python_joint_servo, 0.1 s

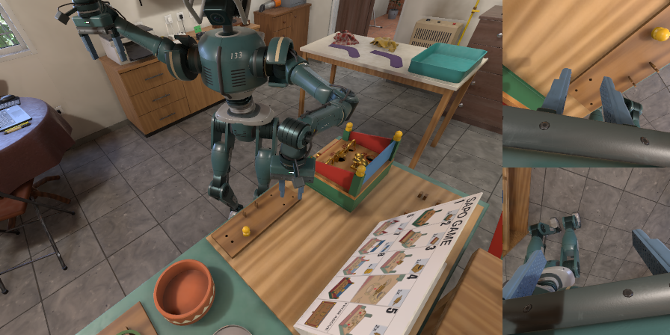R joints 162 57 -121 99 -49 115 -139, 328 -318 444, 0 0 -100, 0 -100 0, 110. L joints 78 49 -64 76 78 -104 29, 537 354 165, -1 1 -100, 10 -100 -1, 38. Torso joints 427. Base. Camera 1014 422 712, -69 -26 -68, -30 95 -7
right.servo_j([2.822, 0.996, -2.120, 1.729, -0.859, 2.013, -2.430])
right.gripper.move(0.110)
left.servo_j([1.358, 0.859, -1.119, 1.329, 1.358, -1.822, 0.509])
left.gripper.move(0.038)
torso.move(0.427)
base.move(0.000, 0.000, 0.000)

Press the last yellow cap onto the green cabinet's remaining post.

left.servo_j([1.354, 0.761, -1.142, 1.262, 1.329, -1.789, 0.382])
